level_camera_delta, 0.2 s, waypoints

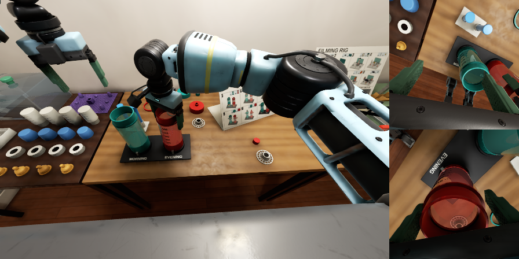R -95 341 324, 0 100 0, -85 0 52, 97. L -326 213 347, 0 100 0, 97 0 26, 98. Base. Camera 518, 0 77 63, 100 0 0

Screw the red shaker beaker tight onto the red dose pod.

R500500501500452500500 L500500500500500500500
